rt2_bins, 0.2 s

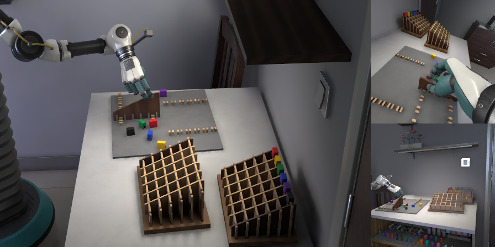R 420 -639 107, 28 -28 -92, -62 -78 5, 16, tips 15 31 124, 24 62 125, 6 62 125, -10 40 66, -22 39 60. Base. Camera -666 -2009 1067, 57 63 -53, 73 -68 -1

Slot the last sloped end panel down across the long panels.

0 128 128 121 128 128 128 211 128 128 128 128 128 128 128 128 128 128 128 128 128 128 128 128 128 128
